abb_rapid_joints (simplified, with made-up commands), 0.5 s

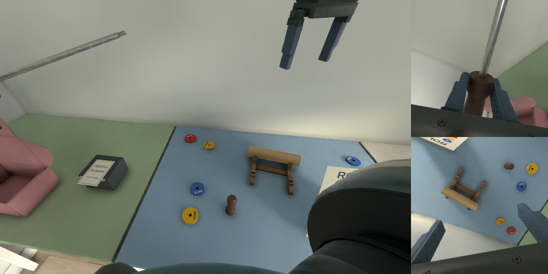R joints -6 121 31 95 -55 108 -159, 353 -401 475, 0 0 -100, 0 100 0, 110. L joints 133 52 -120 136 -157 72 26, 510 180 463, 99 -3 -10, -10 -24 -97, 31. Torso joints 500. Base. Head -26 40. Camera 106 -38 577, 69 -34 -64, -45 -90 0
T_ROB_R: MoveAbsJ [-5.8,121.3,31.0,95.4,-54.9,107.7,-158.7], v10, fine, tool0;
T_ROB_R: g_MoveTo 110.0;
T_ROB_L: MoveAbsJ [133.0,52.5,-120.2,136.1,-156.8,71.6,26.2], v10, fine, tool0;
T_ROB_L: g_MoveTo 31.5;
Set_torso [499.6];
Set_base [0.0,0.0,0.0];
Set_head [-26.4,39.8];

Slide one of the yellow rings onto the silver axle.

T_ROB_R: MoveAbsJ [-5.6,121.0,30.9,95.5,-55.1,107.7,-158.7], v150, fine, tool0;
T_ROB_L: MoveAbsJ [132.9,52.2,-120.0,136.1,-156.7,71.9,26.5], v150, fine, tool0;
T_ROB_L: g_MoveTo 0.5;
Set_base [-5.9,12.0,5.3];
